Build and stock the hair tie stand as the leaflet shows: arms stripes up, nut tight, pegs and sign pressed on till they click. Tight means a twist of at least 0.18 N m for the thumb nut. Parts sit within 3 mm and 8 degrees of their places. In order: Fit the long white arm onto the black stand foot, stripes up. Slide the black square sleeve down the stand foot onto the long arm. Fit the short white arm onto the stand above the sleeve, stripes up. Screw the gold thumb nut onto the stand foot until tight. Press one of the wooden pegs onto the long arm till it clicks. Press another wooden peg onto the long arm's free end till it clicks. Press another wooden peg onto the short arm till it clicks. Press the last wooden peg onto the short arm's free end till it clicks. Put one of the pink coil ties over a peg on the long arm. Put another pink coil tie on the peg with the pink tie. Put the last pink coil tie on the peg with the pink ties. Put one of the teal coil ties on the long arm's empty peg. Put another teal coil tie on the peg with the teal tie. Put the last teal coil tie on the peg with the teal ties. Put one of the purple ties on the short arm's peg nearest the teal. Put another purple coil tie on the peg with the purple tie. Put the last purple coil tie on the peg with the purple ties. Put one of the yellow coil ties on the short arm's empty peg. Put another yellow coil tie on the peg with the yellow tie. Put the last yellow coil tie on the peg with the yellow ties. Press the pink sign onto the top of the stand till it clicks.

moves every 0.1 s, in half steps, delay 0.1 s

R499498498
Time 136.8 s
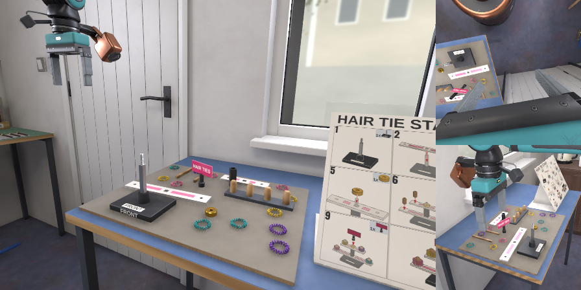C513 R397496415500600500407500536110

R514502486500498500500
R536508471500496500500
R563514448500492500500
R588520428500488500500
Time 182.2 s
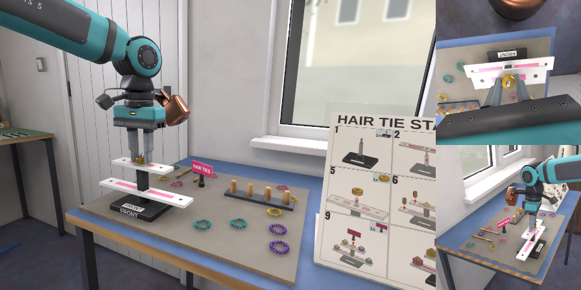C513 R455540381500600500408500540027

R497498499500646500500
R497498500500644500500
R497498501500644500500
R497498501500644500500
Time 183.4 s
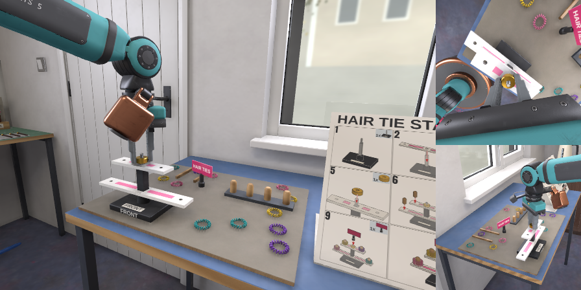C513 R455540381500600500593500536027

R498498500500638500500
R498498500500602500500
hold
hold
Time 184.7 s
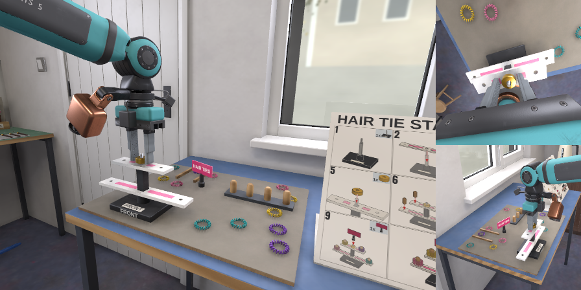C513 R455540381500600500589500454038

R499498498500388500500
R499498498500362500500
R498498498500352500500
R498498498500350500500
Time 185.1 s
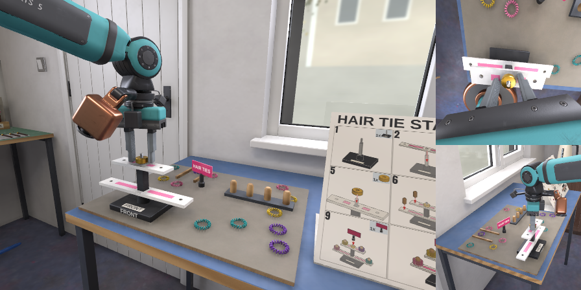C513 R455540381500600500600500500038

R498496500500350500500
R498496499500350500500
R498498499501348498500
R499498499501348499500
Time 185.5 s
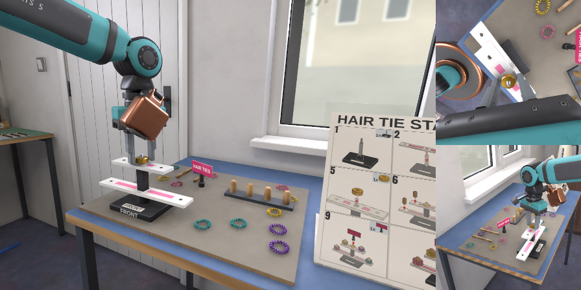C513 R455540381499600500568501573038

R499498498502348499500
R499498498500348500500
R498498498500348500500
R498498498500348500500
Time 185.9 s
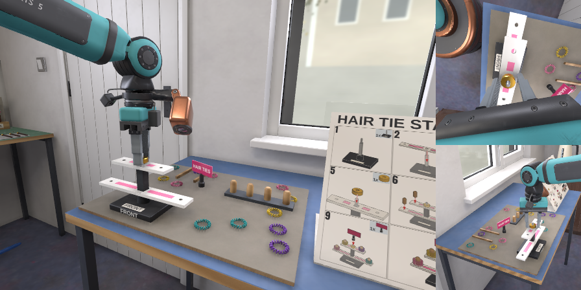C513 R455540381500600500492500600038

R498498499502350501500
R498496499502350501500
R498498499502350501500
R499498498502348499500
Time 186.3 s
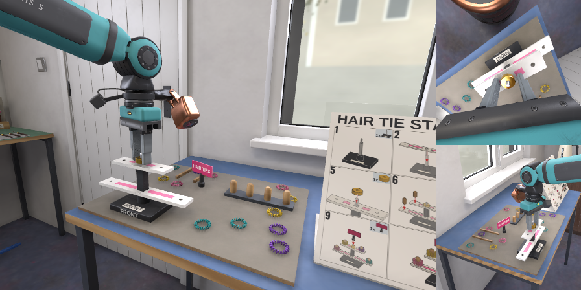C513 R455540381500600499421500562038

R499498498502348499500
R500498498502348500500
R498496498500350500500
R498498498500350500500
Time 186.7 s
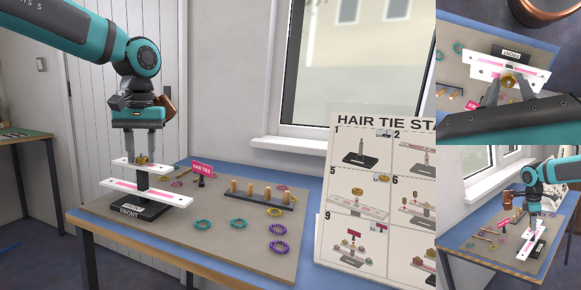C513 R455540381500600500401500484038

R498498499500348500500
R498498499499348502500
R499498499499348501500
R499498498498350501500
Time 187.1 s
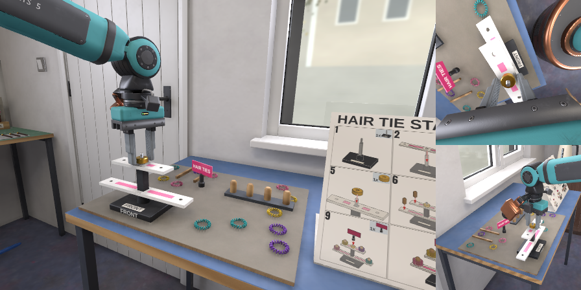C513 R455540381500600500445500416038

R499498498500374500500
R500498498500418500500
R498498500500460500500
R498498500
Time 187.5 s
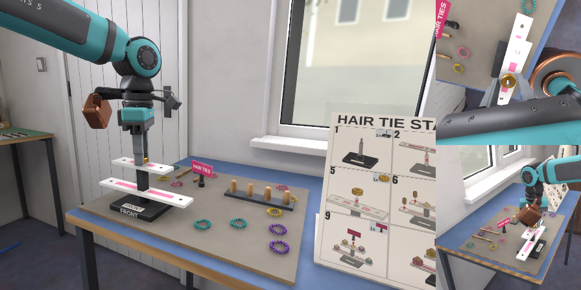C513 R455540381500600500514500401038

R498498500500496500462
hold
hold
hold
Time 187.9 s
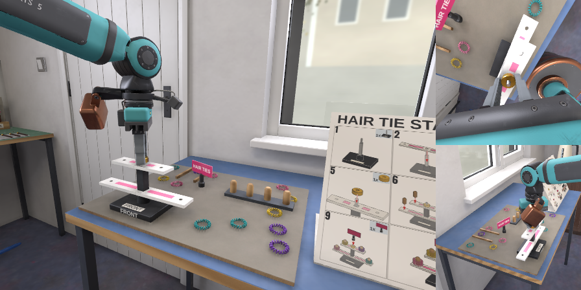C513 R455540381500600500520500402027

R498498500500526500500
R498498500500570500500
R498498500500612500500
R498498500500638500500
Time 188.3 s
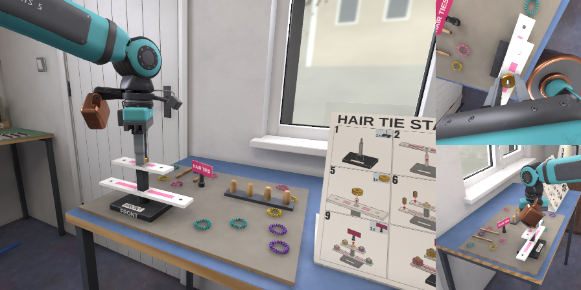C513 R455540381500600500509500400027

R498498500500646500500
R498498499500650500500
R499498498500650500500
R499498498500652500500
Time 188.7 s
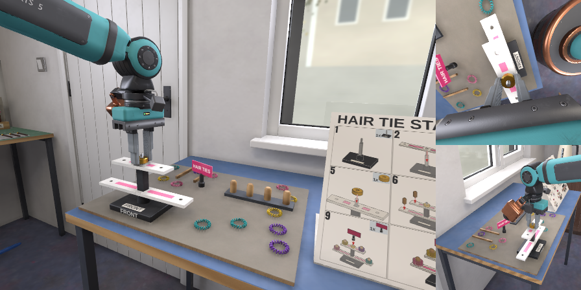C513 R455540381500600500437500422027

R498498499500652500500
R498498499500652500500
R498498499500652500500
R498498498500652500500
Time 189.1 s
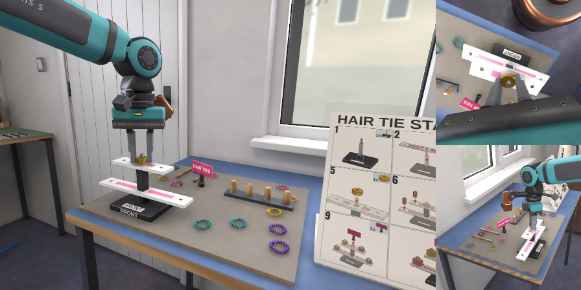C513 R455540381500600500400500494027

R498498498500650500500
R497498499500650500500
R497498499500650500500
R497498500500652500500
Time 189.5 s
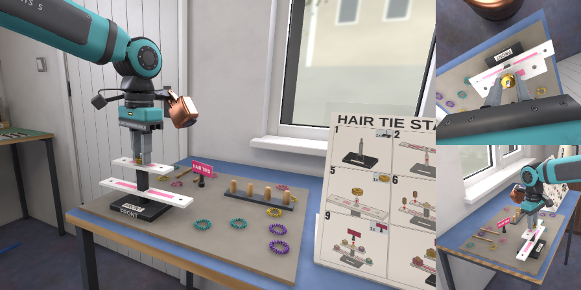C513 R455540381500600500428500569027

R498498499500652500500
R496498498500652500500
R496498499500652500500
R498498500500652500500
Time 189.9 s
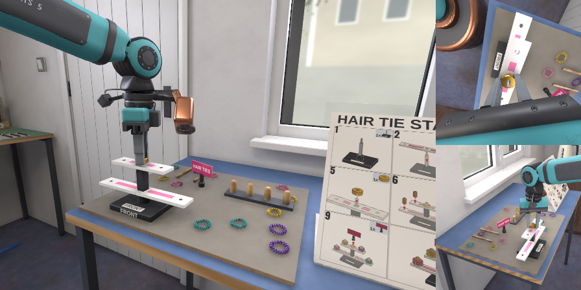C513 R456540381500600500502500600027

R498498499500652500500
R497498499500650500500
R497498500500650500500
R497498500500650500500
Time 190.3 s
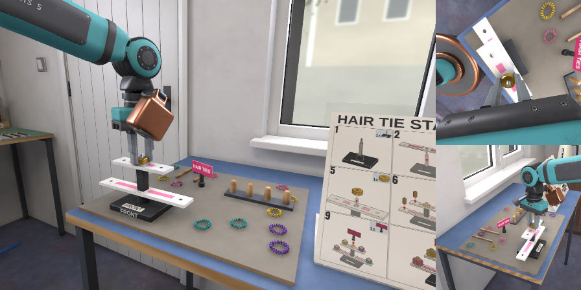C513 R455540381500600500575500566027

R497498501500652500500
R498498499500652500500
R498498500500628500500
R498498500500582500500
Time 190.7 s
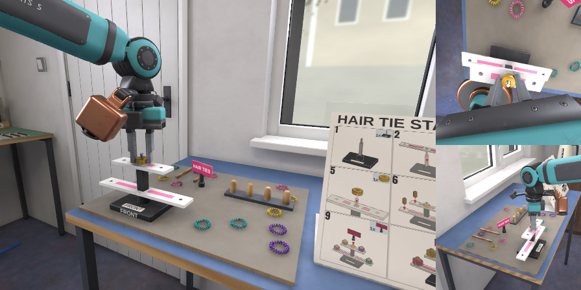C513 R455540381500600500599500489027

R498498501501540502500
hold
hold
hold
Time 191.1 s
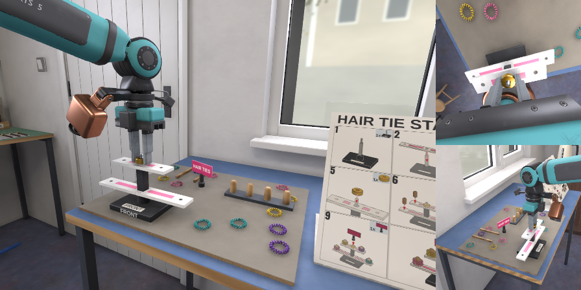C513 R455540381500600500589500455027

R499498498500500500500
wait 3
R497498499500500500511
hold
hold
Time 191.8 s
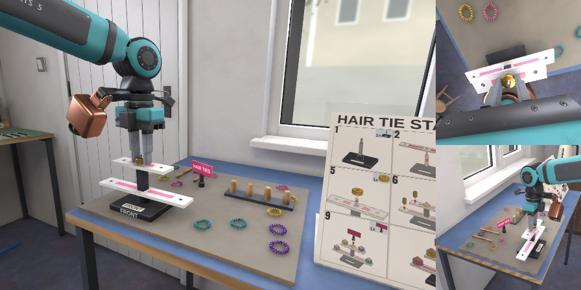C513 R455540381500600500589500454035

hold
R499498498500496500500
R499498498500464500500
R500496500500420500500
R498496501500382500500
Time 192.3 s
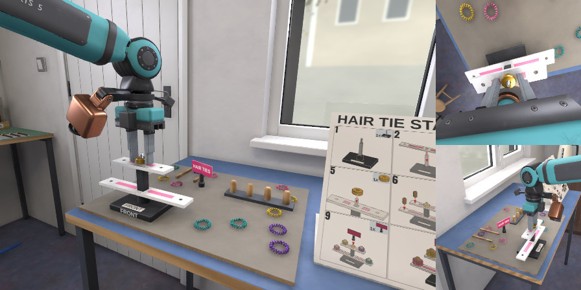C513 R455540381500600500590500457038

R498496501500360500500
R498498498500352500500
R498498498500350500500
R499498498500350500500
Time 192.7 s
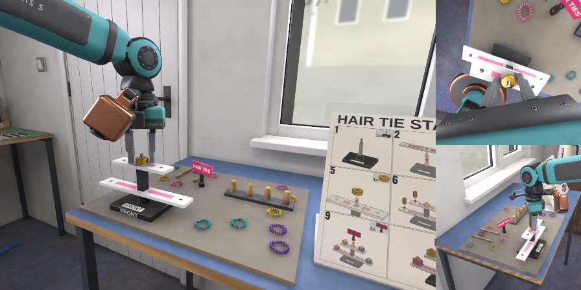C513 R455540381500600500597500524038

R498498499500350500500
R498498499501348498500
R499498498502348499500
R499498498502348499500
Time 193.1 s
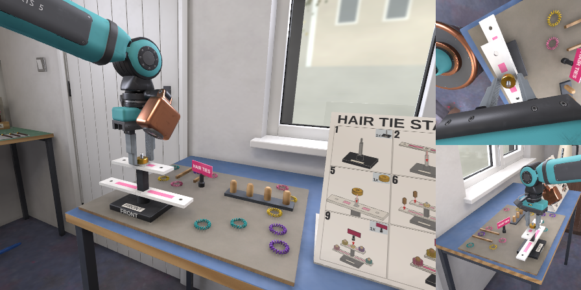C513 R455540381500600499548501588038

R499498498500348500500
R498498498500348500500
R498498498500350500500
R498496499502350501500
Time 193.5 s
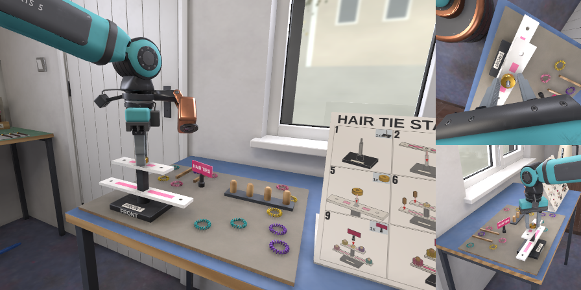C513 R455540381500600499468500595038

R498496499502350501500
R499498499501348501500
R499498498500348500500
R499498498500348500500
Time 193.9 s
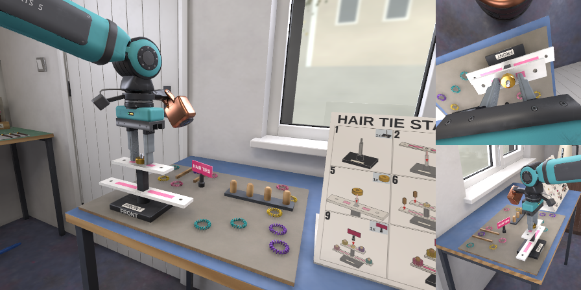C513 R455540381500600500409500540038

R500498498500348500500
R498498498502350500500
R498498498502350500500
R498498499500350500500
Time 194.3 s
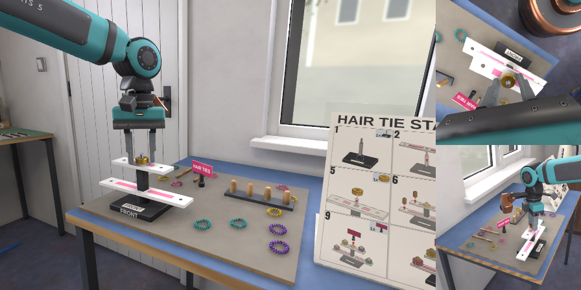C513 R455540381500600500409500460038

R498498499500348500500
R499498499499348501500
R499498498498350501500
R499496498500382500500
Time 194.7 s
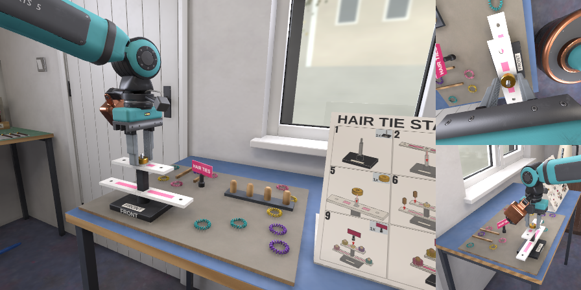C513 R455540381500600500468500405038

R498498500500426500500
hold
R498498500500490500462
hold
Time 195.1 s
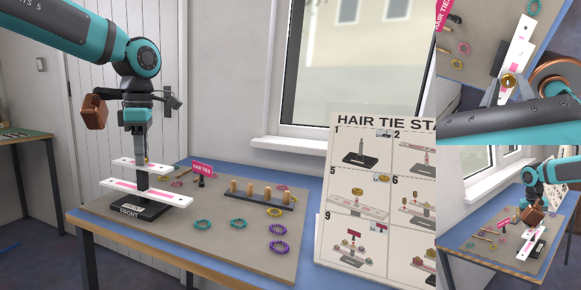C513 R455540381500600500519500402038

hold
hold
R498498500500502500500
R498498500500534500500
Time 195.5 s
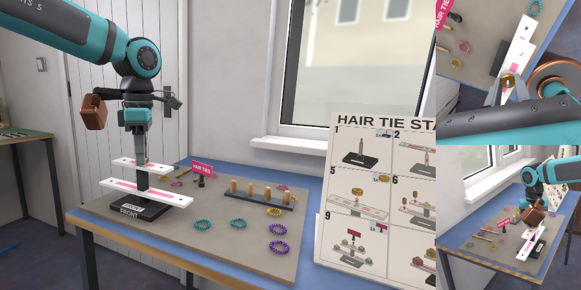C513 R455540381500600500520500402027

R498498500500578500500
R498498500500618500500
R498498500500640500500
R498498498500648500500
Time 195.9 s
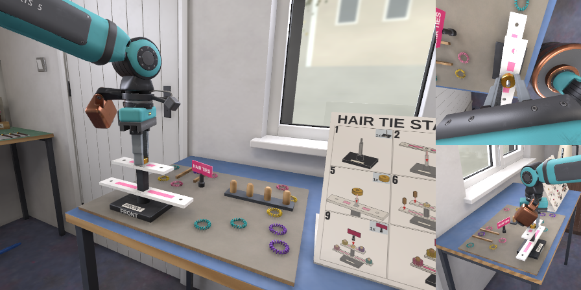C513 R455540381500600500488500401027

R499498498500650500500
R499498498500628500500
R499498498500598500500
R498498499500572500500
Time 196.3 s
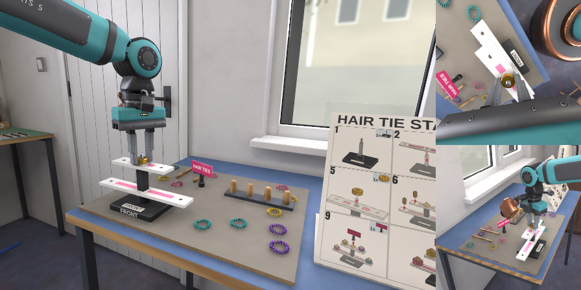C513 R455540381500600500421500439027

R498498499500558500500
R498498499500552500500
R498498499500550500500
R498498499500568500500
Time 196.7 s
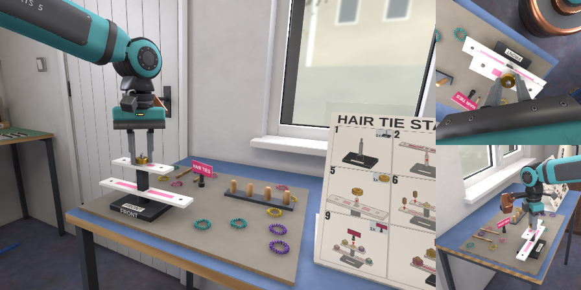C513 R455540381500600500404500471027

R498498498500598500500
R498498498500626500500
R498498498500642500500
R498498498500630500500
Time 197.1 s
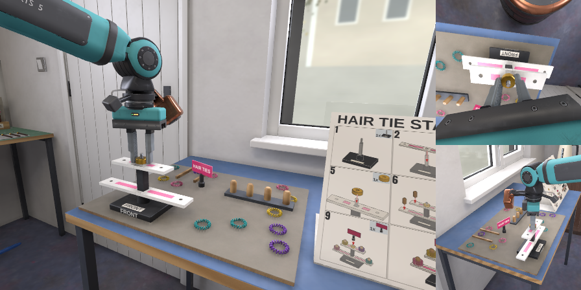C513 R455540381500600500402500517027

R497498499500602500500
R497498499500574500500
R497498500500558500500
R499498499500552500500
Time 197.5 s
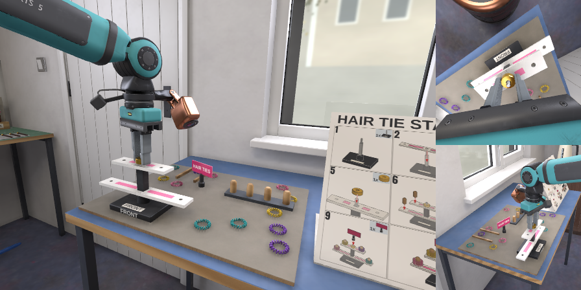C513 R455540381500600500430500572027

R497498497500550500500
R497498498500566500500
R497498498500594500500
R496498498500622500500
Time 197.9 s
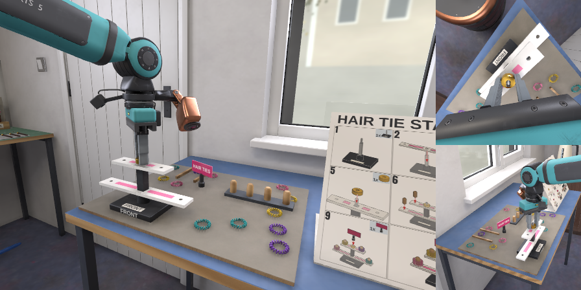C513 R456540381500600500454500589027

R496498499500640500500
R496498499500648500500
R498498500500652500500
R498498498500652500500
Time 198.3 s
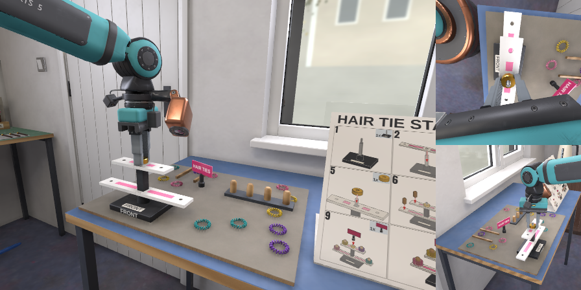C513 R456540381500600500522500597027

R497498499500652500500
R497498500500652500500
R497498500500652500500
R497498501500650500500
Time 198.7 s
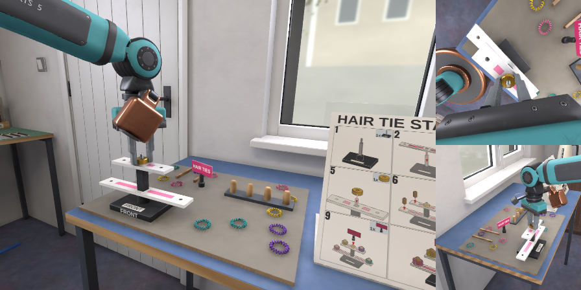C513 R455540381500600500587500549027

R498498499500650500500
R498498500500626500500
R498498500500584500500
hold
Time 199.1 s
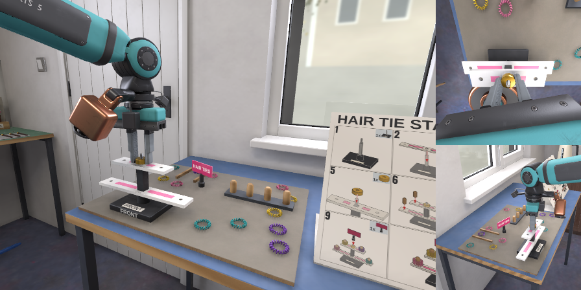C513 R455540381500600500596500471027

hold
hold
hold
R498498501500498500511
